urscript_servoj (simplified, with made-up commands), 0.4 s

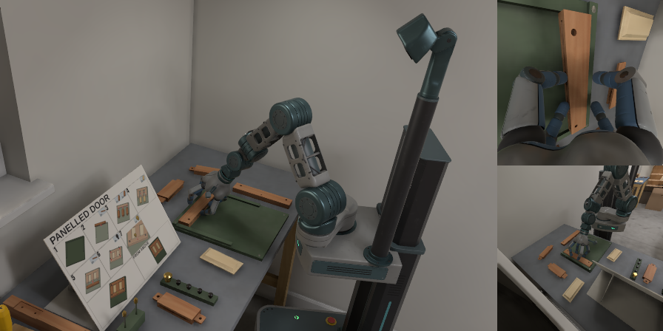R joints -60 105 30 120 -13 1 23, 519 -130 846, 49 -18 -85, 33 -87 37, 67, tips 0 -43 156, 43 0 157, 0 43 157, -44 0 157. Torso joints 577. Base. Camera 373 1263 1850, -1 -86 -51, -99 -5 10
servoj([-1.0456, 1.8340, 0.5244, 2.0950, -0.2212, 0.0150, 0.4058])
rq_move(148)
set_thumb([0.000, -0.043, 0.156])
set_index([0.043, 0.000, 0.157])
set_middle([0.000, 0.043, 0.157])
set_ring([-0.044, 0.000, 0.157])
set_torso([0.577])
set_base([0.000, 0.000, 0.0000])

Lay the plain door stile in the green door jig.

servoj([-1.0698, 1.8610, 0.4080, 2.1448, -0.2396, 0.0826, 0.3930])
rq_move(132)
set_thumb([0.000, -0.047, 0.157])
set_index([0.048, 0.000, 0.157])
set_middle([0.000, 0.048, 0.157])
set_ring([-0.048, 0.000, 0.157])
set_base([0.000, 0.000, 0.0002])
